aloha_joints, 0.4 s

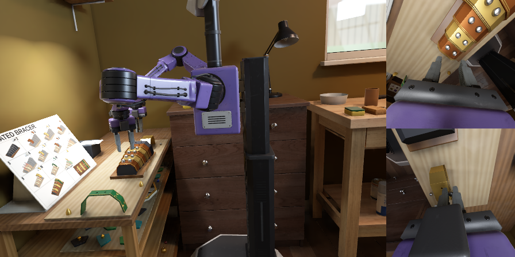R joints 133 37 33 107 -43 -68 -32, 492 -227 119, 0 0 -100, 100 8 0, 13. L joints 107 47 72 120 69 95 -13, 422 138 138, 1 0 -100, -82 -58 -1, 43. Torso joints 691. Base. Camera -12 1118 444, 15 -96 -24, -99 -13 -8
[1.872, 0.821, 1.256, 2.090, 1.196, 1.662, -0.230, 0.46, 2.326, 0.650, 0.571, 1.861, -0.742, -1.193, -0.562, 0.14, 0.691, 0.000, 0.000, 0.000]

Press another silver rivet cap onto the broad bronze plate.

[1.930, 1.213, 1.159, 2.170, 1.092, 1.739, -0.079, 0.46, 2.288, 0.364, 0.732, 1.839, -0.633, -1.154, -0.351, 0.08, 0.691, 0.000, 0.000, 0.000]
